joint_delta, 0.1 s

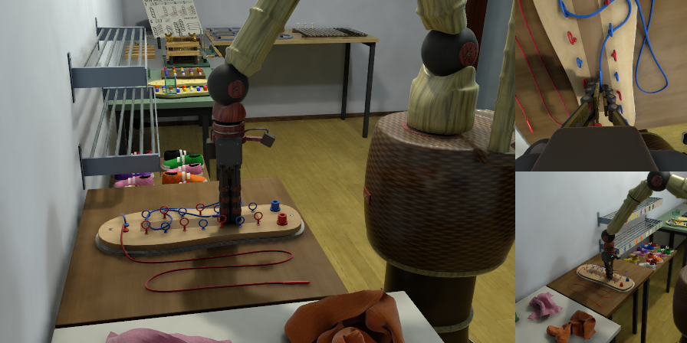R joints -23 23 36 86 0 35 24, 561 220 43, -1 -1 -100, -2 -100 1, 5. Torso joints 202. Camera 576 1277 556, -6 -93 -37, -100 7 1

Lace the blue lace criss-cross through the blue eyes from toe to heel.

R502499501501507497492510
